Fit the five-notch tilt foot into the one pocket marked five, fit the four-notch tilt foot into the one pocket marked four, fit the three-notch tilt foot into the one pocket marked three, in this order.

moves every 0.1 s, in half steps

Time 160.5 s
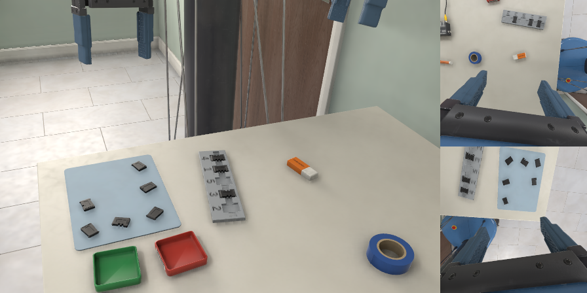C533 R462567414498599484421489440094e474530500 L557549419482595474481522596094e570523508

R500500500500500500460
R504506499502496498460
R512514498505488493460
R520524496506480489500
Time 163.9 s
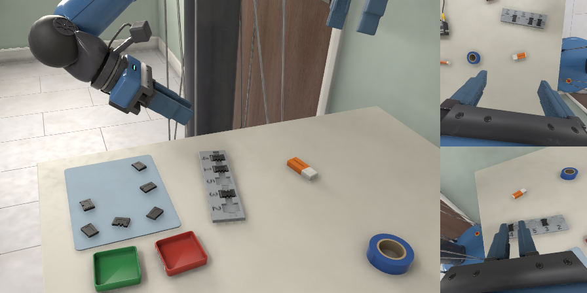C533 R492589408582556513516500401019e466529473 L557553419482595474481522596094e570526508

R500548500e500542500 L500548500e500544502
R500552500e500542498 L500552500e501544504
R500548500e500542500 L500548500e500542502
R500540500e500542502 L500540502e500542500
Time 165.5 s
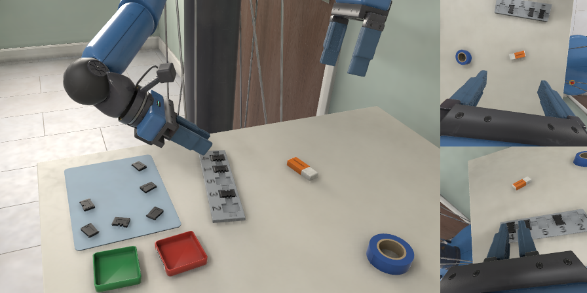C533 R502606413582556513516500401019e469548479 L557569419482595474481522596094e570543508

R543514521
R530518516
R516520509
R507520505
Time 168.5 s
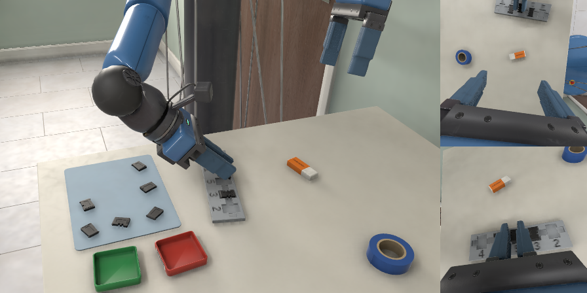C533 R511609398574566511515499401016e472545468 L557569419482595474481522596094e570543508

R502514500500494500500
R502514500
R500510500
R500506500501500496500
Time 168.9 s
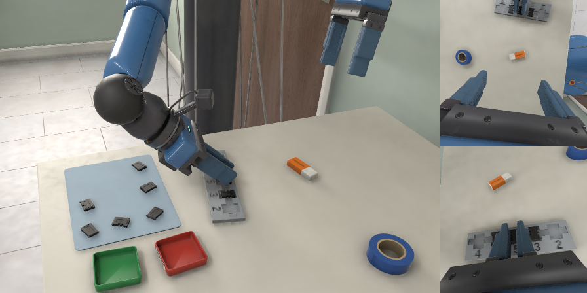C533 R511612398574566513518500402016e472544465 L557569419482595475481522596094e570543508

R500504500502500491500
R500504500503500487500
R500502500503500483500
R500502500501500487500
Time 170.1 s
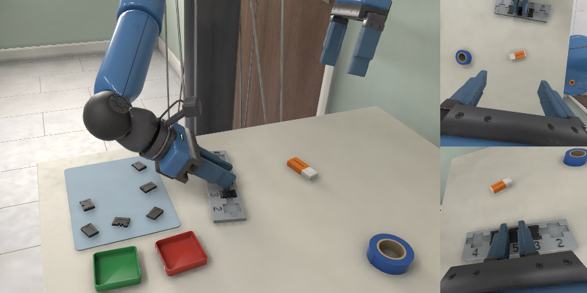C533 R511612398581557514518500402020e470542460 L557569419482595474481522596094e570543508

R500490502
R500480500
R502478489
R503480477500502500500
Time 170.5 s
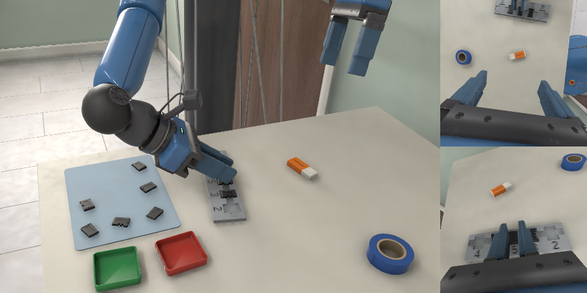C533 R511609396581557514518500402020e470543461 L557569419482595474481522596094e570543508

R505486466500504502500
R505496464500504502500
R502506471
R502512481500502500500
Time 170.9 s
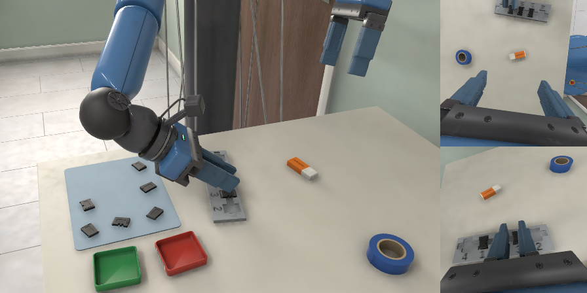C533 R512609389581558513515500401020e470539454 L557569419482595474481522596094e570543508

R501510494
R500504500
hold
R500498500
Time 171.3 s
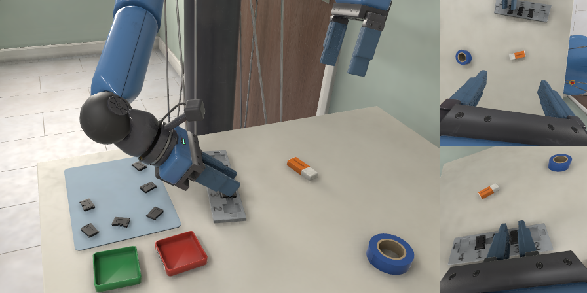C533 R512610389581558512515500401020e470538452 L557569419482595474481522596094e570543508

hold
hold
R502508502
R502514502
R502512502
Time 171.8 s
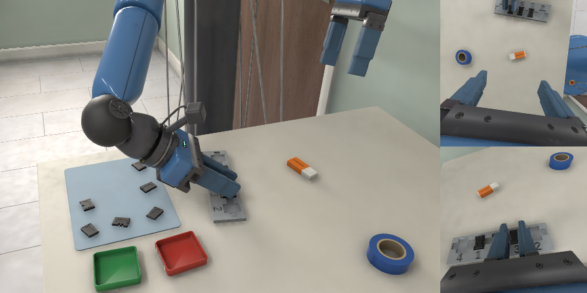C533 R513611389581558512515500401020e470538451 L557569419482595474481522596094e570543508

R500508500
R500504500
hold
hold
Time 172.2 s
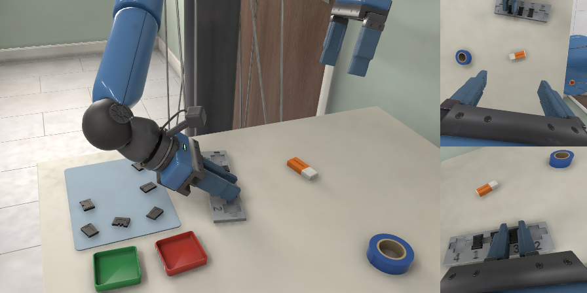C533 R513612389581558512515500401020e470537450 L557569419482595474481522596094e570543508

R500500500498500500494
hold
R500500502500500500500
hold
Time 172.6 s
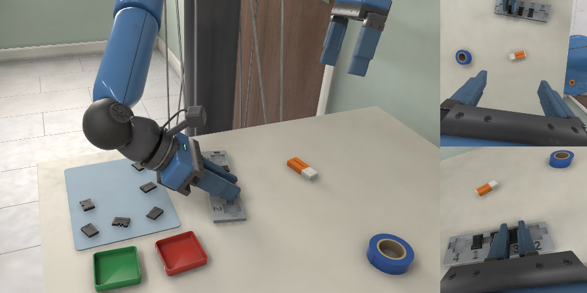C533 R513612389581558512515499401016e470537451 L557569419482595474481522596094e570543508

hold
hold
R500500500
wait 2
R500490500
R498482502
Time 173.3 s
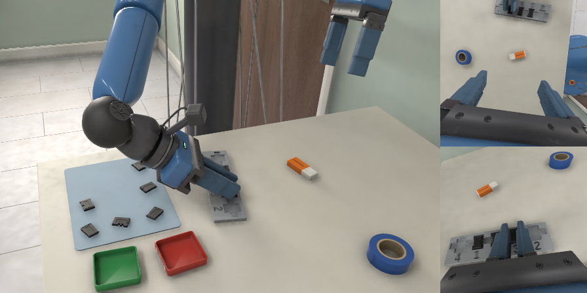C533 R513611389581558512515500401016e470538451 L557569419482595474481522596094e570543508

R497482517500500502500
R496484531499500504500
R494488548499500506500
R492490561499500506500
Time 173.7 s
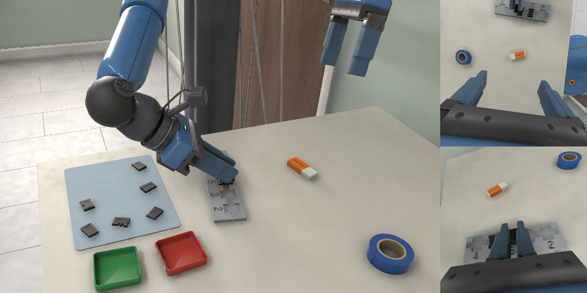C533 R512608397578561511515500401016e471544463 L557569419482595475481522596094e570543508

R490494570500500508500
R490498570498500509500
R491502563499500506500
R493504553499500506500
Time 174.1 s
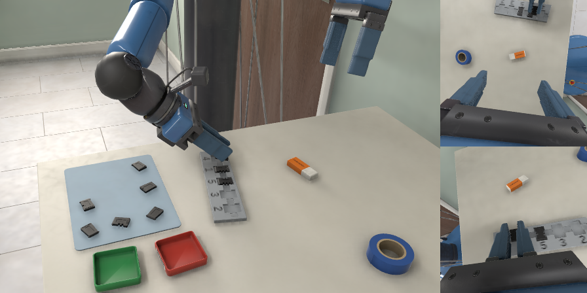C533 R509608412574566510514500401016e472549481 L557569419482595474481522596094e570543508

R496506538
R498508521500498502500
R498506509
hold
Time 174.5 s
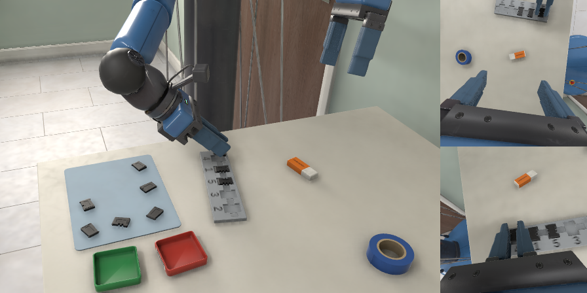C533 R509609416573567511515500401016e473550487 L557569419482595474481522596094e570543508

hold
hold
R500504500
R500512500
R500512500
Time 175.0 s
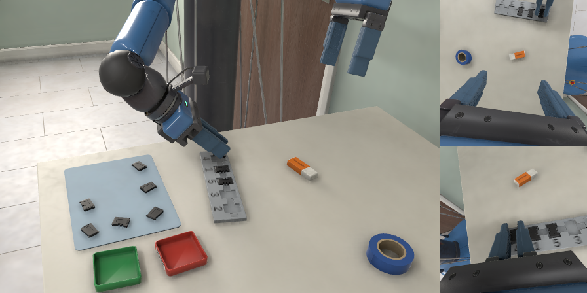C533 R509610416573567511515500401016e473550486 L557569419482595474481522596094e570543508

R500510500
R502508500501500496500
R502504502502500491500
R500502500501500485500
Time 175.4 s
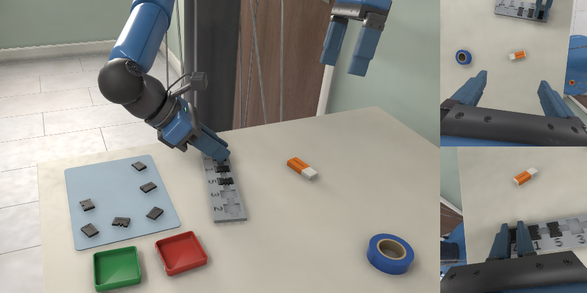C533 R509612416575565512515500401016e472549485 L557569419482595474481522596094e570543508

R498502500503500483500
R498502500501500487500
hold
R500500500
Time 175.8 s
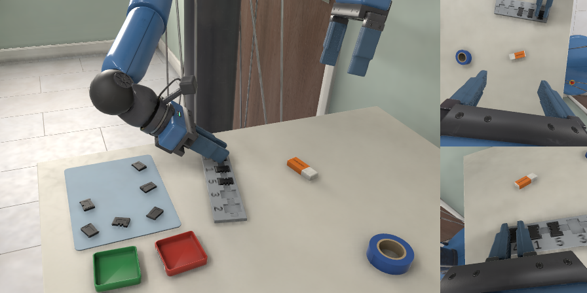C533 R509612416581557512515499401016e471549482 L557569419482595474481522596094e570543508

hold
R500500500500500502504
hold
hold
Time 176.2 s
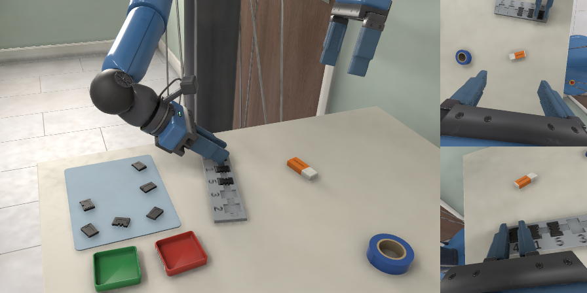C533 R509612416581558512515500401020e471549482 L557569419482595474481522596094e570543508

hold
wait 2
R500490500
R500482498
R502478489
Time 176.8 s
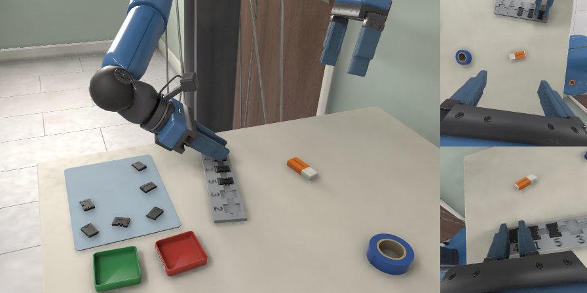C533 R509610415581558512515500401020e472549483 L557569419482595474481522596094e570543508

R503478477
R505486466
R505496464
R504506472500500502500
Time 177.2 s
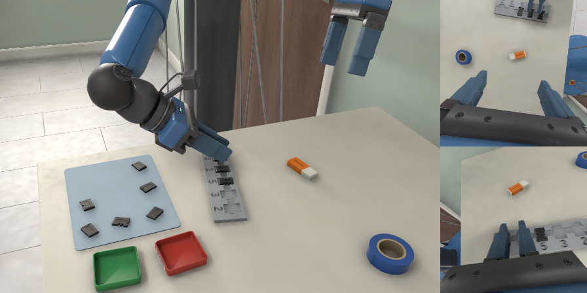C533 R510608409581558512515500401020e471548477 L557569419482595474481522596094e570543508

R503512483
R501510494
hold
hold
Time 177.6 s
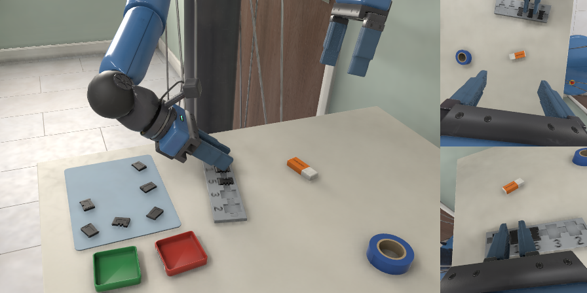C533 R510610407580559513515500401020e471547474 L557569419482595474481522596094e570543508

hold
R500508500500502500500
R502516500
R502514500
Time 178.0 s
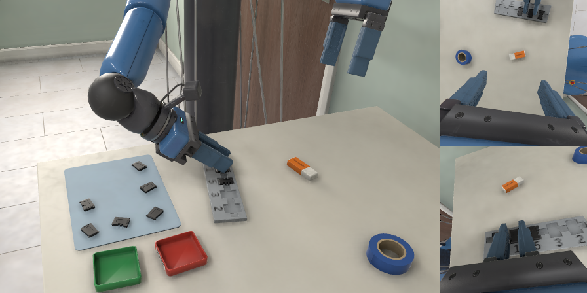C533 R510611407580559512515500401020e471547474 L557569419482595474481522596094e570543508

R500508500
R500502500
hold
R500500500500500500494
hold
